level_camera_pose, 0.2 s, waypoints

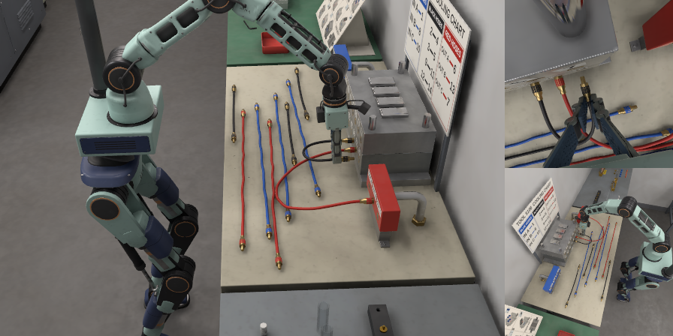R 216 1026 1371, 8 100 -1, 2 -1 -100, 9. Base. Camera 1095, -2 61 79, 100 3 0
R554756593508600499502499400009 B500500500

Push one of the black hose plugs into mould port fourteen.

R556756592508600499501499400000
